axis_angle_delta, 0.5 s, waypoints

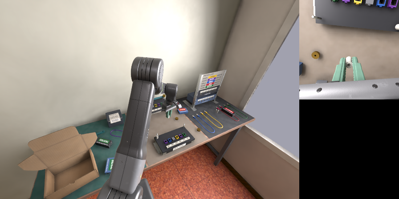R 464 -431 122, 0 1 -100, -19 98 1, 14. Base. Camera -88 -38 731, 75 -33 -57, -40 -92 0

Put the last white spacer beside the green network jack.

position: -8.5 -8.8 -0.8; rotation: -0.73 0.68 -0.04 0.3; gripper: 0.0
base: 0.0 0.0 0.0
